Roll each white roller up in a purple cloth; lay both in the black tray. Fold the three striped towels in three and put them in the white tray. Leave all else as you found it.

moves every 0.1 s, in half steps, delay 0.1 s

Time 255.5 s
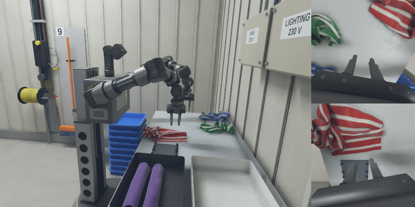C515 R535612544499600500600501508036e502523496 L559607611500600500401500514036e525522660

R532526507500504498500
R526530505500504498500
R524534505500504500500
R522538505500504500500
R520540505
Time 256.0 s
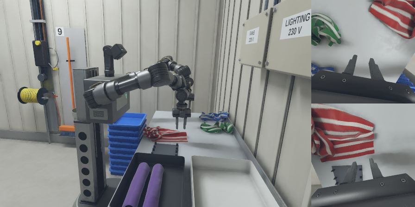C515 R542620545499600500600501504036e505530501 L559607611500600500401500514036e525522660

R518542503500502498500
R518540503500502498500
R516538503500504500500
R514534502
R510530502
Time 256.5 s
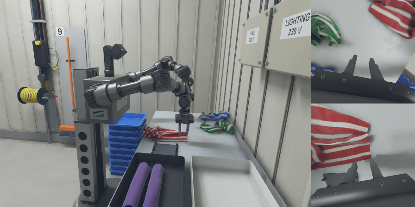C515 R547630546499600500600501501036e508538504 L559607611500600500401500514036e525522660

R508522502
R504514500
R502506500
hold
R500500500500502500500
